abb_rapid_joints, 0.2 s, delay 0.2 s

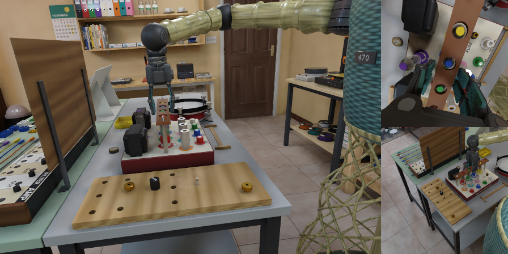R joints 100 57 73 111 -87 -81 -38, 691 -278 158, -1 0 -100, -100 -2 1, 52. Torso joints 677. Base. Camera 658 527 361, -7 -94 -33, -99 10 -6
MoveAbsJ [100.3,56.6,73.0,111.2,-87.3,-80.5,-37.8], vmax, fine, tool0;
g_MoveTo 52.1;
Set_torso [676.8];
Set_base [0.0,0.0,0.0];

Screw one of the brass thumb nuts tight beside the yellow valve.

MoveAbsJ [102.5,53.0,75.7,109.8,-84.0,-83.8,-41.0], vmax, fine, tool0;
